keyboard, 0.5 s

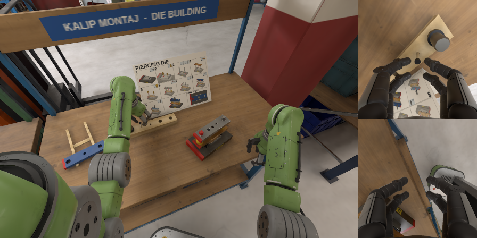R 331 630 321, 0 100 0, 2 0 -100, 38, tips 18 -26 146, 18 27 147, -18 27 147, -18 -27 147. L -191 628 526, 8 98 18, -90 0 43, 27, tips 19 21 147, 18 -21 147, -18 -21 146, -18 21 146. Base. Camera 708, 0 76 64, 100 0 0

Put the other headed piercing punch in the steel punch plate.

R> x1 L> x19 thumb 0 -6 0 index 0 5 0 middle 0 4 0 ring 0 -4 0
